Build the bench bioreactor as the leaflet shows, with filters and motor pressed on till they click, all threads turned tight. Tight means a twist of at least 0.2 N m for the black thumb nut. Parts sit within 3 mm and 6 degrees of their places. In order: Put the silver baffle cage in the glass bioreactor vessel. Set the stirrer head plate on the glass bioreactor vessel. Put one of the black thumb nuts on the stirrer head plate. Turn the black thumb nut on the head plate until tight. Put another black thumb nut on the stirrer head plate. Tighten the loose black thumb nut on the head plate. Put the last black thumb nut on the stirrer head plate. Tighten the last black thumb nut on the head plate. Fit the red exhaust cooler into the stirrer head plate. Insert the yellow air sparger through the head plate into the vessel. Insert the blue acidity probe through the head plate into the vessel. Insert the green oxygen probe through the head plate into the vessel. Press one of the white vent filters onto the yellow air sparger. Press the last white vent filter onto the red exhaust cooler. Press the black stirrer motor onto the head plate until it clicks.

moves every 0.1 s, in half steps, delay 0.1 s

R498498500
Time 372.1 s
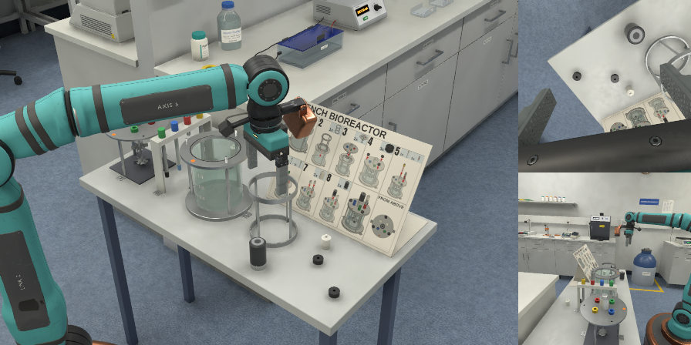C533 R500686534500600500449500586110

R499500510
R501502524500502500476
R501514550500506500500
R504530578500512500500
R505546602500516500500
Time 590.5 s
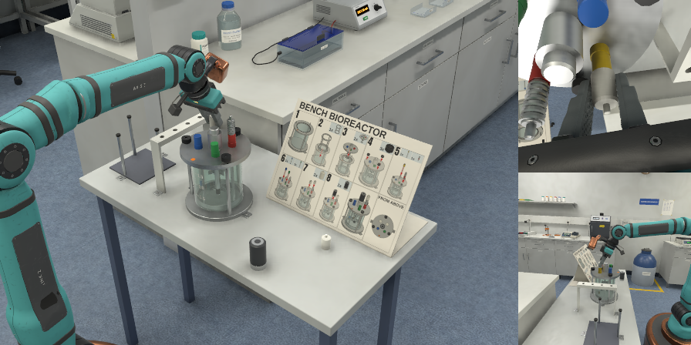C533 R465705634524590535417500556024

hold
hold
R498498498500500500512
hold
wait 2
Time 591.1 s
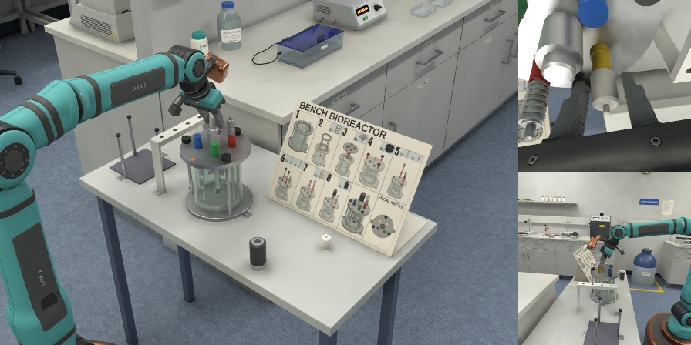C533 R465705634524591535417500556036

R497486494
R495470490
R494444483502502500500
R493418473502508498500
R505408455504512498510
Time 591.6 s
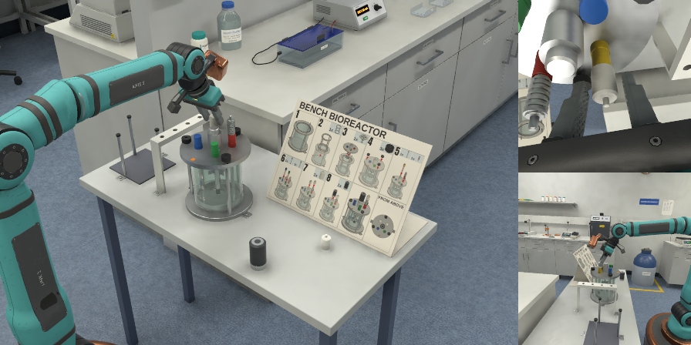C533 R465702633524590535417500556036

R525416433504516496500
R553446412506520495500
R576484399506524495500
R591518398506526495500
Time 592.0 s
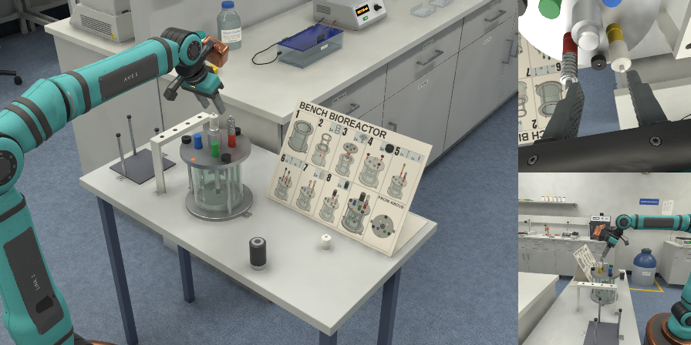C533 R468689625528589535422500562046

R598544399505528493500
R600562403505530493500
R601572407505530491500
R601578409505532491500
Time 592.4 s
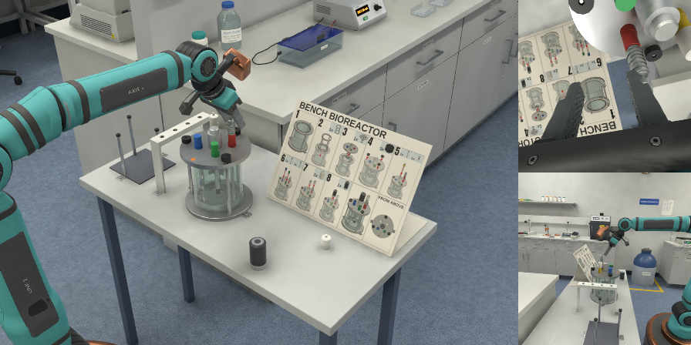C533 R482694609535587534432499573046

R599582411505532489500
R597584413505534489500
R597586413505532489500
R595590415503532490500
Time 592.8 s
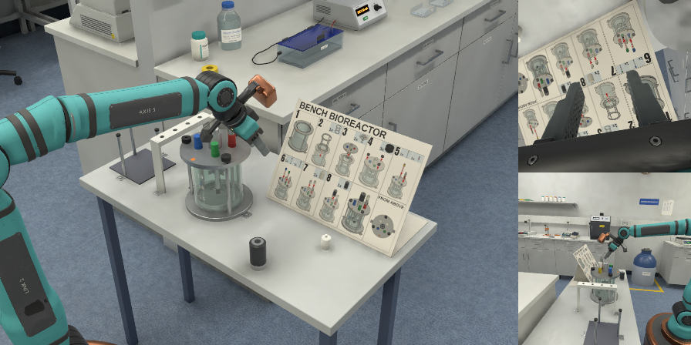C533 R498706596544585530445499584046

R594594417503532490500
R592596420503530490500
R590598422503530492500
R586604424503528492500
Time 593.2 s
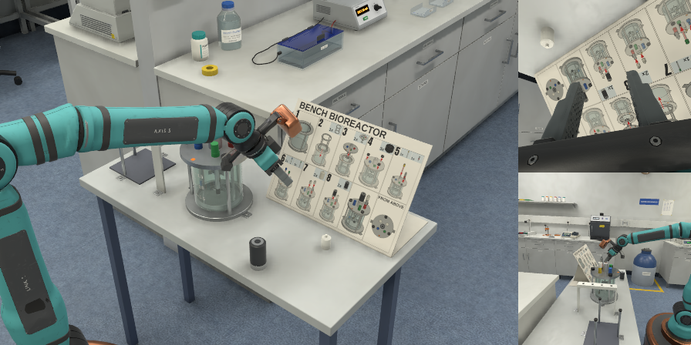C533 R513721583553582523460500592046

R583606429501526492500
R575602435501522492500
R565594447499518494500
R550576460499514494500
